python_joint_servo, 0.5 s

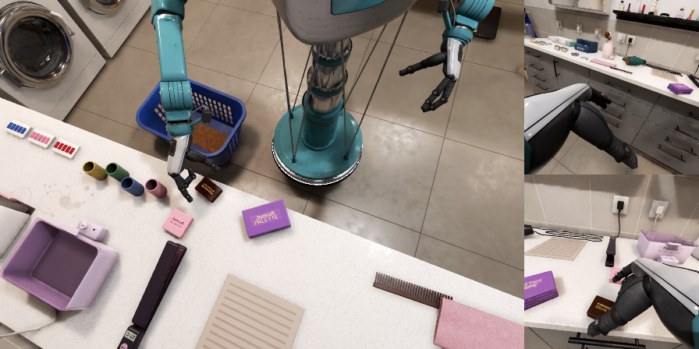R joints -37 32 24 102 25 -28 69, 303 -525 59, 49 27 -83, 49 -87 0, 62, tips 15 -5 125, 15 99 125, 6 44 74. L joints -14 40 -34 115 37 -22 48, 290 86 79, -5 -77 -64, -100 3 4, 96, tips 15 12 123, 21 -106 124, 4 -106 125. Torso joints 476. Camera 631 -416 761, -38 6 -92, 37 93 -10
right.servo_j([-0.646, 0.557, 0.426, 1.773, 0.436, -0.487, 1.210])
right.gripper.move(0.062)
right.move_thumb(0.015, -0.005, 0.125)
right.move_index(0.015, 0.099, 0.125)
right.move_middle(0.006, 0.044, 0.074)
left.servo_j([-0.237, 0.691, -0.586, 2.010, 0.642, -0.388, 0.840])
left.gripper.move(0.096)
left.move_thumb(0.015, 0.012, 0.123)
left.move_index(0.021, -0.106, 0.124)
left.move_middle(0.004, -0.106, 0.125)
torso.move(0.476)

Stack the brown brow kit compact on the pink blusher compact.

right.servo_j([-0.613, 0.540, 0.395, 1.710, 0.421, -0.443, 1.193])
right.gripper.move(0.054)
right.move_thumb(0.015, 0.002, 0.125)
right.move_index(0.015, 0.091, 0.125)
